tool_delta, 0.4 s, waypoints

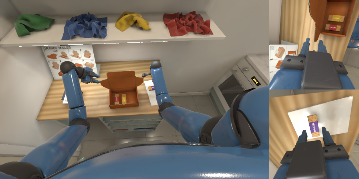R 174 770 531, 14 99 2, 16 0 -99, 54. L -264 629 475, 41 86 31, 9 31 -95, 32. Base. Camera 854, 0 85 53, 100 0 0

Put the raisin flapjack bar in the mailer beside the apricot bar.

R493498555500500501500 B500500500
